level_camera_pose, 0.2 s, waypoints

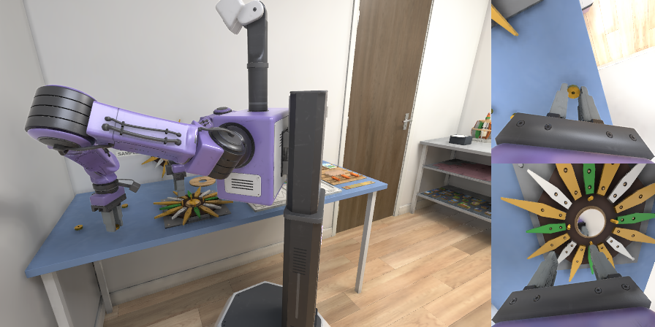R -287 387 897, -3 100 0, 44 1 -90, 62. L -437 404 665, -1 100 0, -15 0 -99, 23. Base. Camera 455, -1 29 96, 100 2 0
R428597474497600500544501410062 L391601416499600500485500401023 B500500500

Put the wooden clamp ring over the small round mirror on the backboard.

R431597491498600501523501403062 L391601416499600500485500401000
